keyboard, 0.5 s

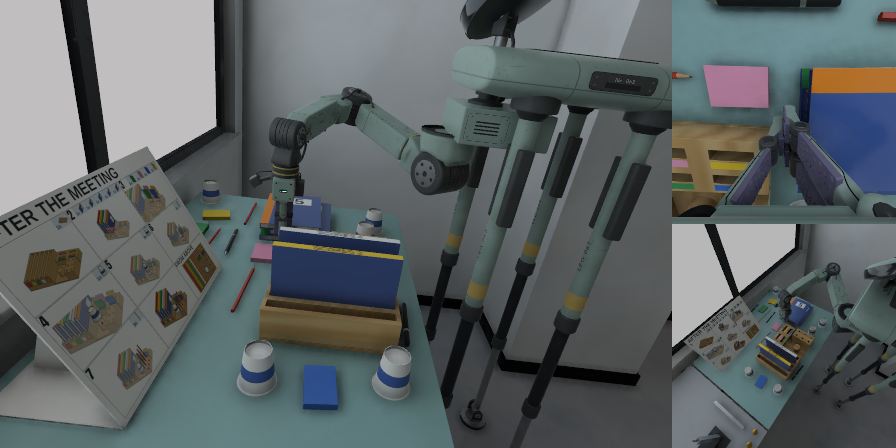R -91 442 912, 0 100 0, -2 0 100, 0. Base. Camera 1269, 4 41 91, 99 -10 0

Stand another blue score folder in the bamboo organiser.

> f24 w15
